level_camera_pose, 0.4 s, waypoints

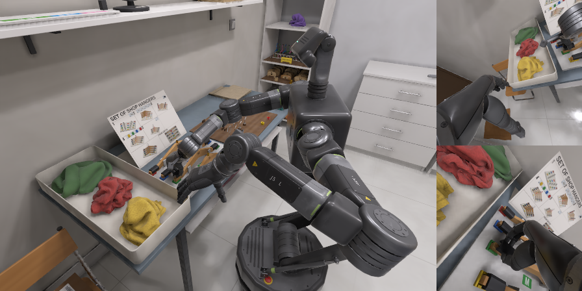R -193 738 851, 10 98 14, -83 0 56, 21, tips 15 28 124, 24 65 125, 6 64 125, -10 42 56, -22 42 51. L -43 512 482, 0 100 0, 99 0 -17, 96, tips 15 12 123, 21 -106 124, 4 -106 125, -13 -107 122, -28 -104 102. Base. Camera 806, 0 57 82, 100 0 0
R452684463510598514417500556021t500500500i500500500m500500500r500500500l500500500 L489628371500600500599500483096t500500500i500500500m500500500r500500500l500500500 B500500500

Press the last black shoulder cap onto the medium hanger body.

R452686463510598515414501551006t501516495i498493498m500492497
